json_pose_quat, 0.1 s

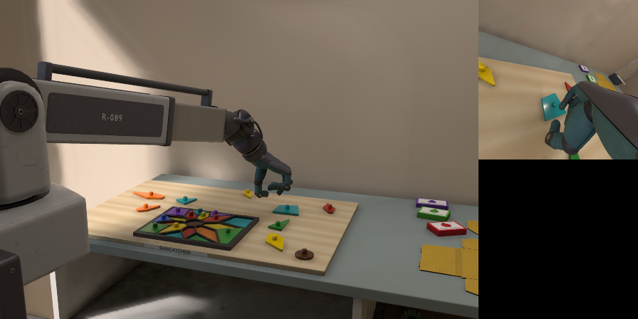R 782 -89 58, -1 0 -100, 81 -59 -1, 8, tips 18 28 104, 18 67 105, 7 35 85, -9 31 78, -18 31 69. Base. Camera -396 -684 489, 83 49 -24, 51 -86 0
{"arm": {"position": [0.782, -0.089, 0.058], "rotation": [0.003, -0.892, -0.452, 0.004], "gripper": 0.008, "thumb": [0.018, 0.028, 0.104], "index": [0.018, 0.067, 0.105], "middle": [0.007, 0.035, 0.085], "ring": [-0.009, 0.031, 0.078], "little": [-0.018, 0.031, 0.069]}, "base": [0.000, 0.000, 0.000]}

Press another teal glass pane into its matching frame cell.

{"arm": {"position": [0.810, -0.108, 0.053], "rotation": [0.001, -0.893, -0.450, 0.002], "index": [0.018, 0.067, 0.104], "middle": [0.007, 0.035, 0.086], "ring": [-0.008, 0.032, 0.077], "little": [-0.018, 0.032, 0.071]}}
